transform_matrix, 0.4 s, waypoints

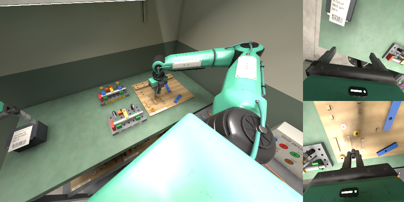R 473 -403 965, 0 -1 -100, -20 -98 1, 14. L 567 237 1093, 0 0 -100, 0 -100 0, 110. Base. Head -40 48. Camera 115 -51 1442, 51 -43 -75, -64 -77 0
right matrix: 0.980 -0.197 -0.003 0.473 -0.197 -0.980 -0.006 -0.403 -0.001 0.007 -1.000 0.965; gripper: 0.014
left matrix: 1.000 0.000 -0.002 0.567 0.000 -1.000 0.000 0.237 -0.002 0.000 -1.000 1.093; gripper: 0.110
base: 0.000 0.000 0.000
head: -0.695 0.843

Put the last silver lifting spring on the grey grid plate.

right matrix: 0.981 -0.196 -0.003 0.486 -0.196 -0.981 -0.001 -0.258 -0.003 0.002 -1.000 1.008; gripper: 0.000
left matrix: 1.000 0.000 -0.001 0.566 0.000 -1.000 -0.001 0.238 -0.001 0.001 -1.000 1.093
